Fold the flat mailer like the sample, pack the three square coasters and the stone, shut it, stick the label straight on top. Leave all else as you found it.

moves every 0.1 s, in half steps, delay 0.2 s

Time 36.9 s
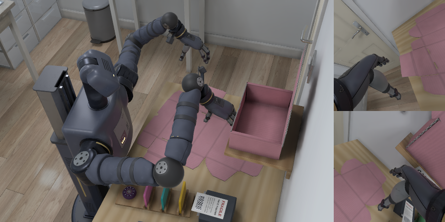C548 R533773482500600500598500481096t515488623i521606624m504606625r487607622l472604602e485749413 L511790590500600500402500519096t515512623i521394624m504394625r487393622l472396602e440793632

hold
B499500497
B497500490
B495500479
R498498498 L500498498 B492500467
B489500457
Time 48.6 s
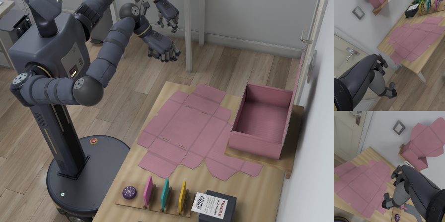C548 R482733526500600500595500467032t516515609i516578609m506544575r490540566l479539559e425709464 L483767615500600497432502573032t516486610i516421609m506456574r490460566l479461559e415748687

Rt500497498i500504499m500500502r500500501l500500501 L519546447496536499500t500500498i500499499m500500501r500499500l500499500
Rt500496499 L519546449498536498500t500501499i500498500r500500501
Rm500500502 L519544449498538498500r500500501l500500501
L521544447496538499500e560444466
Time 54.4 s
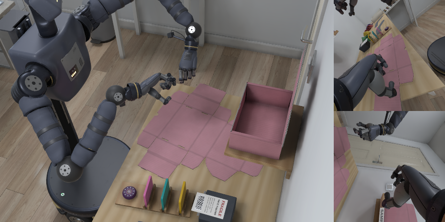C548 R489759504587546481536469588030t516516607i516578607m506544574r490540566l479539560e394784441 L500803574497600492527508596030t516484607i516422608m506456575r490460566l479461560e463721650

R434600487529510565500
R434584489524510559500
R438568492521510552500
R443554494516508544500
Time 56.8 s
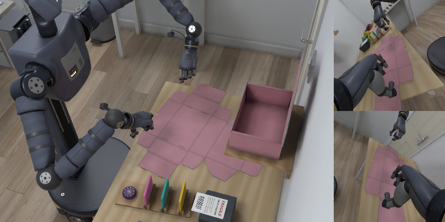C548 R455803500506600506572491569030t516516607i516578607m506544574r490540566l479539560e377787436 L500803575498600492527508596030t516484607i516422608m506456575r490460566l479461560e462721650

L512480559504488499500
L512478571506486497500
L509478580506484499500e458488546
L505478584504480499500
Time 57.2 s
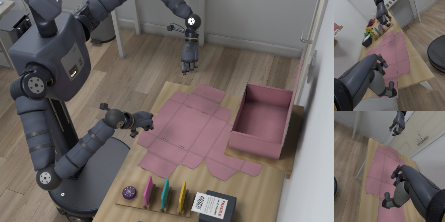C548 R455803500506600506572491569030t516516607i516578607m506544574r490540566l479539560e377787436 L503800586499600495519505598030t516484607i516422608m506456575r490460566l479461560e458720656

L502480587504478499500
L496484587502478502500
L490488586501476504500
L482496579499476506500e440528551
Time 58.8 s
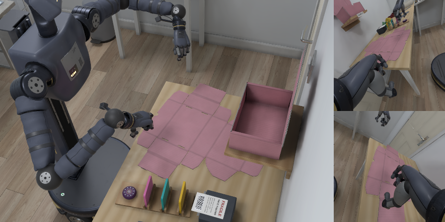C548 R455803500506600506572491569030t516516607i516578607m506544574r490540566l479539560e377787436 L491807613487597479481518596030t516484607i516422608m506456575r490460566l479461560e424763681

L515506431501522494500e547554443
L515500429501522492500e550544441
L515494429503522492500e550534439
L513490432505522489500e548526439
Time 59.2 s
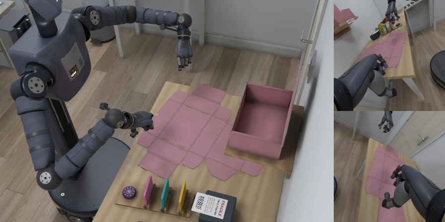C548 R455803500506600506572491569030t516516607i516578607m506544574r490540566l479539560e377787436 L494810598487597481497519598030t516484607i516422608m506456575r490460566l479461560e433777670

L513486434505522489500
L512484440505520491500
L509482448507516491500
L506484457505514491500
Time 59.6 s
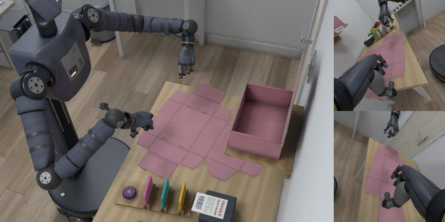C548 R455803500506600506572491569030t516516607i516578607m506544574r490540566l479539560e377787436 L497808584492599486515515598030t516484607i516422608m506456575r490460566l479461560e444783657

L505484465505512491500
L506486473503508494500e520502469
L504490481503506495500
L501496490
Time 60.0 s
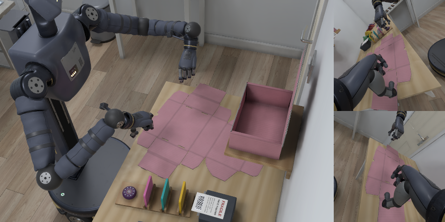C548 R455803500506600506572491569030t516516607i516578607m506544574r490540566l479539560e377787436 L499804575497600491525510596030t516484607i516422608m506456575r490460566l479461560e451783648

hold
hold
R500504500 L500504500
R500532502 L500532498
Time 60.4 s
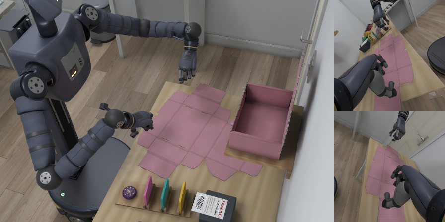C548 R455803500506600506572491569030t516516607i516578607m506544574r490540566l479539560e377787436 L500803573498600492527508596030t516484607i516422608m506456575r490460566l479461560e453783645

R502562502 L499562496
R503576504 L497578496
R503576504 L497576496
R503572504 L497572496
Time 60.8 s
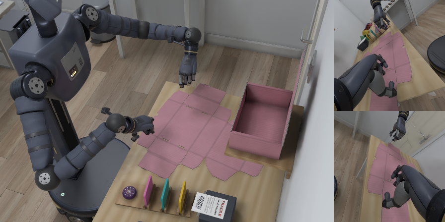C548 R456812500506600506572491569030t516516607i516578607m506544574r490540566l479539560e375789437 L500812573498600492527509596030t516484607i516422608m506456575r490460566l479461560e451785645

R503566504 L497566496
R503552506 L497552496
R503536506 L497536494
R508518511 L492518489
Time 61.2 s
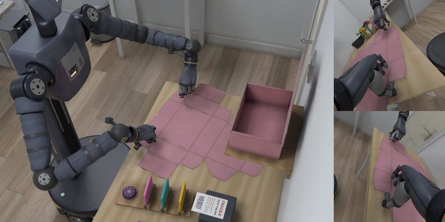C548 R456827501506600506572491569030t516516607i516578607m506544574r490540566l479539560e370794440 L499827572497600492527509596030t516484607i516422608m506456575r490460566l479461560e448790644

R510506517 L488506484
R510498513500498500500 L488498489
R509492505500494500500 L488492500498496502500
R515490504502486500500 L476494513498486502500
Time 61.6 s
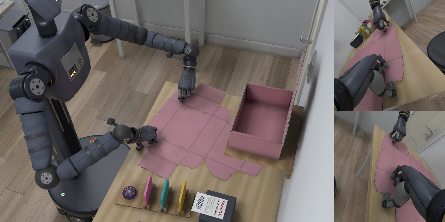C548 R458830503506600506572492569031t515515607i516578607m506544574r490540566l479539560e371796443 L498830570498600492527508596031t515485607i516422608m506456575r490460566l479461560e447792643

R519492506502480500500t501502499 L463496525500478500500t502498499
R523494507502474500500t501503499 L456496530500474500500
R523496509500474500500 L459496526498474500500t502497499
R517496506500484500500 L474498514498484500500
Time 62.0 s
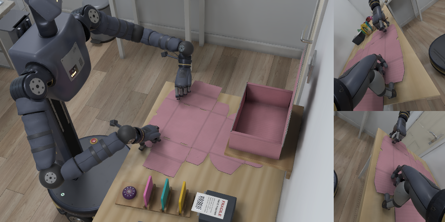C548 R461829504505600507563492577032t516514608i516578607m506544574r490540566l479539560e375795443 L493829574499600492516508598032t515486608i516422608m506456575r490460566l479461560e442792649

R509496505t501504498 L488498502t502497498
Lt502497498
Lt502496498
hold
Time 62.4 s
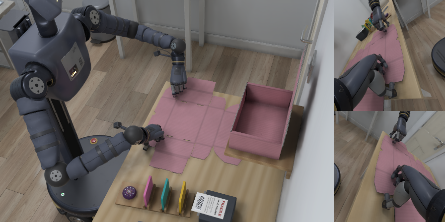C548 R463829504504600507555492583032t516514608i516578607m506544574r490540566l479539560e380794444 L488829577500600491507509599031t516485608i516422608m506456575r490460566l479461560e435792657

R501486508t501504497 L497488492
R504468512 L494468489
R504454518 L492454483t501496497
R507450525t501504497 L491452475
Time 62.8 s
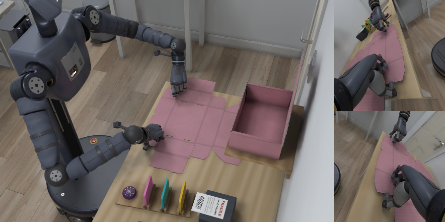C548 R463827504504600506555492583031t516515608i516578607m506544574r490540566l479539560e381794443 L488828577500600492507508599031t516485608i516422608m506456575r490460566l479461560e435791657

R511456533 L487456467
R511464539t501503498 L485464462
R514472545 L484474458
R516482546 L484482454
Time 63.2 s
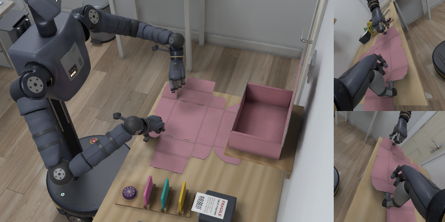C548 R465817508505600507555492583028t516518606i516578607m506544574r490540566l479539560e385792444 L487817573500600492507508599028t516482606i516422608m506456575r490460566l479461560e438789656

R516490546504502497500t501499499 L484492454496498503500t500501499
R516500542505504495500t501498500 L486502455492494503500t500502500
R515510534513510492500t501496501 L491510461486490502500t500504501
R516520526520516487500t500495501 L496518468476486501500
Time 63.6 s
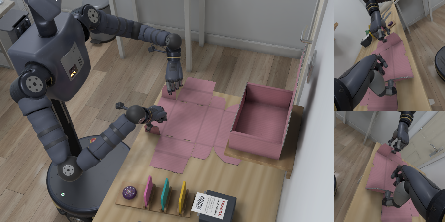C548 R468812517506599508556490582025t516521605i516578607m506544574r490540566l479539560e392792448 L484812565500600490506510599025t517480605i516422608m506456575r490460566l479461560e442790652

R515516518524520481500 L497514476469480498500t500503500
R508512517523522479500t499497500 L495514480467476498500
R508516517519524479500 L495516480471476498500t499502500
R510522517518526481500 L497522480475474497500
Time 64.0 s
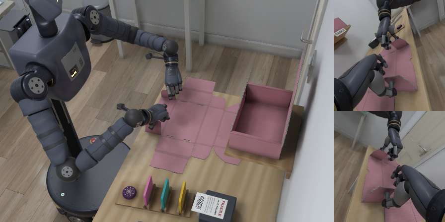C548 R471816523518596520563473573029t516517607i516578607m506544574r490540566l479539560e388798451 L483816557502596473494527596029t517483607i516422608m506456575r490460566l479461560e436796651

R511532519511524488500 L499532480486476498500t499502500
R511546519498518502500 L497546480502482500500
R508544515493510509500 L496542482510490503500
R505524507 L499524492
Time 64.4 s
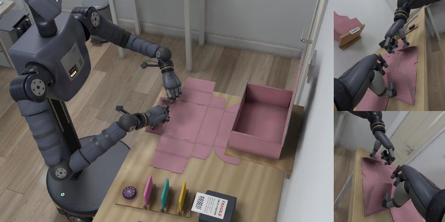C548 R474821527531592525571460558030t516516607i516578607m506544574r490540566l479539560e378806457 L483821553509592461478540589030t516485607i516422608m506456575r490460566l479461560e424802651

hold
hold
L500500500
Lt501500499
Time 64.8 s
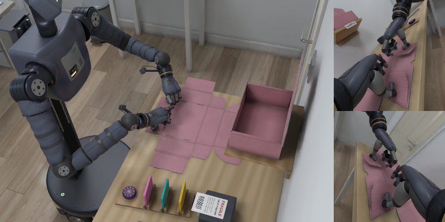C548 R474825528528593522574464557030t516516607i516578607m506544574r490540566l479539560e379809461 L482825551509593465475536590031t515485607i516422608m506456575r490460566l479461560e424804649

R503484490 L509484507502500500500
R508454471498500502500 L524454517
R521440449495500507500 L548440526506502501500
R537446434491498511500 L571446529515504504500
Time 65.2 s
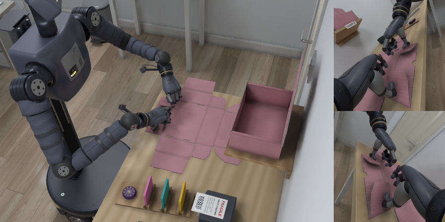C548 R475823526528593522574464557030t516516607i516578607m506544574r490540566l479539560e379808461 L484823553509594466475535590030t516484607i516422608m506456575r490460566l479461560e424804649

R552464424490496514500t500501500 L588464526519502506500
R564484421490498514500 L600484521517502504500t499500500
R570500422491498511500 L603502516512502502500
R573510426491498511500 L603510512512502502500
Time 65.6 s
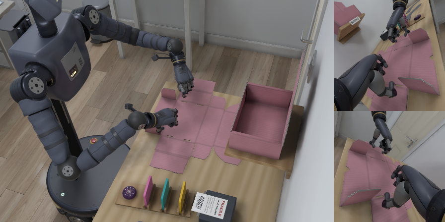C548 R483813512520597516576474560030t516516607i516578607m506544574r490540566l479539560e389799453 L499813559506597476476525594030t516484607i516422608m506456575r490460566l479461560e438797648

R575514427491498509500 L604514510512500502500
R575516425491500509500 L606514510512500502500t501500500
R575516425493500509500 L607516512512500500500
R575514425493500509500 L607516512512500500500
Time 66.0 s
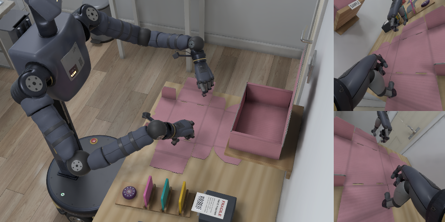C548 R499816496512599510577484562030t516516607i516578607m506544574r490540566l479539560e401791453 L521816562503599484477516596030t515484607i516422608m506456575r490460566l479461560e452790637

R557512442493500505500 L580514509510500501500
R528506470496500503500 L539506505
hold
hold
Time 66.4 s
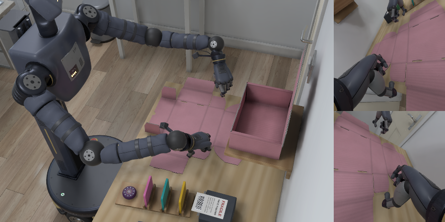C548 R512819482507600506577491563030t516516607i516578607m506544574r490540566l478539560e413781457 L540819564501600491478509597030t516484607i516422608m506456575r490460566l479461560e464780623

L498500502
hold
hold
R500502500 L500500502
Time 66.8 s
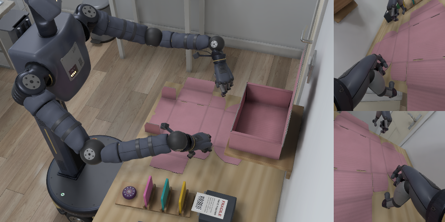C548 R512818482507600506577491563030t516516607i516578607m506544574r490540566l479539560e414781458 L541818565502600492477509597030t516484607i516422608m506456575r490460566l479461560e465779622

L500500502
hold
hold
hold
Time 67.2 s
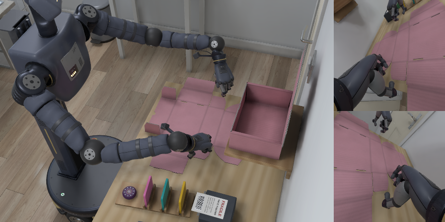C548 R513819482507600506577491563030t516516607i516578607m506544574r490540566l479539560e414781458 L541819565502600492477509597030t516484607i516422608m506456575r490460566l479461560e465779622

R503532504 L499532494
R507560509 L499560490
R505564509 L497564490
R505542507 L499544492
R504522514 L494522489
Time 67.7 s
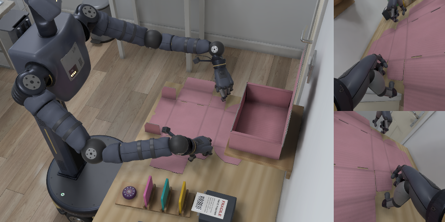C548 R513827483506600506577491563030t516516607i516578607m506544574r490540566l479539560e415783460 L541827563502600492477509597030t516484607i516422608m506456575r490460566l479461560e464781620

R505502520t500499500 L491504481
R506486515 L494488483
R506468513 L496470484
R506454515t503501499 L496454482
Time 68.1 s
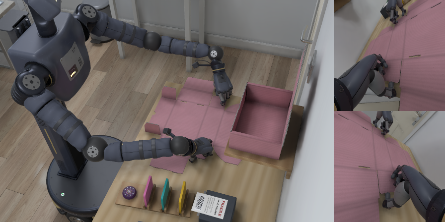C548 R514830485506600505577492563031t514515607i516578607m506544574r490540566l479539560e416784463 L540830561502600492477508597031t514485607i516422608m506456575r490460566l479461560e464783618

R505448522t504502499 L491448479
R508452529t505503498 L488454471t503497498
R511460535 L487464467t504497498
R514470541t505503498 L486470459
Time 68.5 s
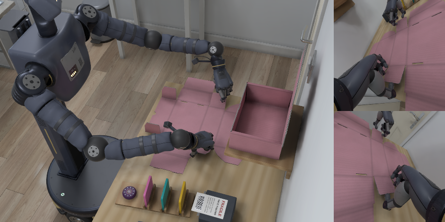C548 R515821488507600505577492563032t514514608i516578607m506544574r490540566l479539560e417782462 L539821559503600492477508597032t514486608i516422608m506456575r490460566l479461560e464781619

R514478546t504502499 L486478454t505498499
R517490548t504501499 L483488452
R516498546502500498500 L484500454496500501500
R516510540509502491500 L486510459488500498500t502501500
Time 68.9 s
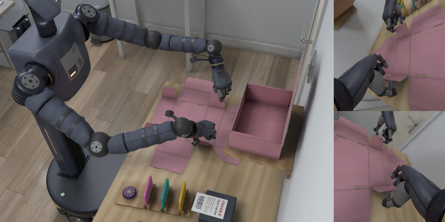C548 R518813495507600505577491563028t516518606i516578607m506544574r490540566l479539560e420779464 L537813551503600492477509597028t516482606i516422608m506456575r490460566l479461560e465780617

R513520533516502482500t502497500 L489522465477498497500
R512530527519502475500t501496501 L492532471469498494500t500503501
R511538523521504473500t500494501 L496540474467496494500t499505501
R513526524521504473500t499497501 L496530474467496492500t499503501
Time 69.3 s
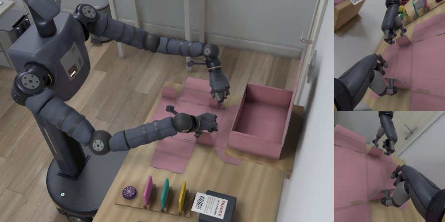C548 R520813504516598512576480562027t519519606i516578607m506544574r490540566l479539560e421781468 L534813543505598481477520595026t519480606i516422608m506456575r490460566l479461560e464783615

R507526525517504477500t498498500 L489526475473496492500t499502501
R505538524507502491500t498498500 L487538478490498497500t499502500
R507548519497502506500t498499500 L493546479506498501500t499501500
R508534511 L498534486t499501500
